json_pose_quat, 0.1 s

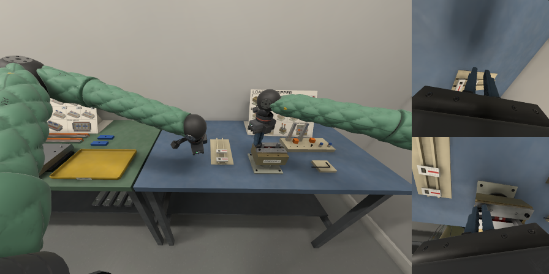R 721 -103 128, 0 -1 -100, 56 -83 0, 9. L 627 174 114, 49 11 -87, 79 38 49, 15. Base. Camera 149 21 539, 79 19 -58, 23 -97 0
{"right": {"position": [0.721, -0.103, 0.128], "rotation": [0.003, 0.956, 0.292, -0.001], "gripper": 0.009}, "left": {"position": [0.627, 0.174, 0.114], "rotation": [0.180, 0.526, 0.810, 0.186], "gripper": 0.015}, "base": [0.000, 0.000, 0.000]}

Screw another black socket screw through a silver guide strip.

{"right": {"rotation": [0.003, 0.981, 0.195, -0.002], "gripper": 0.000}, "left": {"rotation": [0.180, 0.526, 0.810, 0.187]}}
